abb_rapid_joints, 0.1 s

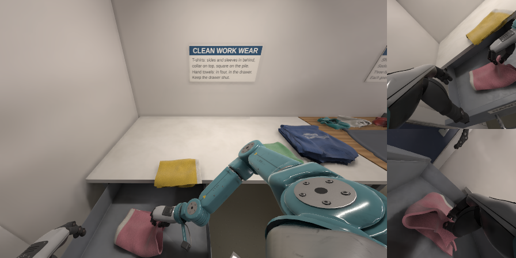R joints 61 53 -108 113 -29 -40 99, 442 -150 737, 31 16 -94, 81 47 35, 3, tips 18 38 123, 21 56 125, 4 54 124. L joints 81 43 -89 127 37 -66 61, 455 74 902, 7 -4 -100, -85 52 -9, 88, tips 15 5 125, 21 -98 125, 4 -98 126. Torso joints 275. Base. Head -45 30. Camera 145 -64 1355, 61 -61 -50, -71 -71 0
T_ROB_R: MoveAbsJ [61.5,52.5,-107.8,112.5,-29.0,-40.1,99.3], vmax, fine, tool0;
T_ROB_R: g_MoveTo 2.6;
T_ROB_R: Set_thumb [17.9,37.7,123.2];
T_ROB_R: Set_index [20.7,56.1,125.3];
T_ROB_R: Set_middle [4.5,54.5,123.7];
T_ROB_L: MoveAbsJ [80.9,42.7,-88.7,126.9,37.1,-65.5,61.1], vmax, fine, tool0;
T_ROB_L: g_MoveTo 87.7;
T_ROB_L: Set_thumb [14.6,4.7,124.7];
T_ROB_L: Set_index [21.0,-97.9,125.4];
T_ROB_L: Set_middle [4.0,-98.1,125.5];
Set_torso [274.9];
Set_base [0.0,0.0,0.0];
Set_head [-44.9,30.1];

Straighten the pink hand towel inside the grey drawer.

T_ROB_R: MoveAbsJ [62.9,52.2,-109.1,112.4,-24.7,-39.7,97.2], vmax, fine, tool0;
T_ROB_R: g_MoveTo 0.0;
T_ROB_R: Set_thumb [20.4,69.9,106.6];
T_ROB_R: Set_index [19.4,32.4,113.7];
T_ROB_R: Set_middle [5.0,45.5,119.4];
T_ROB_L: g_MoveTo 88.1;
T_ROB_L: Set_thumb [14.7,5.0,124.6];
T_ROB_L: Set_index [21.0,-98.0,125.2];
T_ROB_L: Set_middle [4.1,-98.7,125.5];
